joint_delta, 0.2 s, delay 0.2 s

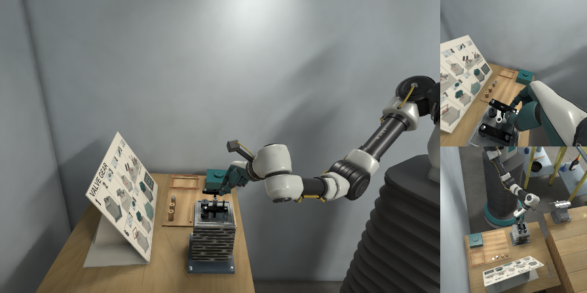R joints 40 2 69 -45 -102 118, 562 -385 230, 40 -25 -88, -53 -85 0, 2, tips 19 35 124, 16 60 125, 7 45 63, -11 43 55, -22 42 50. Torso joints 401. Base. Camera 975 153 698, -53 -73 -43, -83 55 8

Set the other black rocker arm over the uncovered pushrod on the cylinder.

R480492511478522547498t501529486i505472486m500500500r500500500l500500500 B500500500
